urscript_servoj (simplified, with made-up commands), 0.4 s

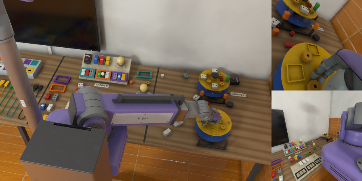R joints 62 72 25 20 -39 -34, 364 -483 100, -2 0 -100, 77 -64 -2, 30, tips 15 25 122, 24 70 123, 6 70 123, -8 31 78, -18 32 70. Torso joints 702. Base. Camera -623 -305 1312, 68 13 -72, 19 -98 0
servoj([1.0859, 1.2495, 0.025, 0.3461, -0.6852, -0.5973])
rq_move(174)
set_thumb([0.015, 0.025, 0.122])
set_index([0.024, 0.070, 0.123])
set_middle([0.006, 0.070, 0.123])
set_ring([-0.008, 0.031, 0.078])
set_little([-0.018, 0.032, 0.070])
set_torso([0.702])
set_base([0.000, 0.000, 0.0000])

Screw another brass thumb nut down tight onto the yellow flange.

servoj([1.1836, 1.2834, 0.084, 0.6733, -1.1183, -1.4466])
set_little([-0.018, 0.033, 0.070])
set_base([0.000, 0.000, 0.0001])
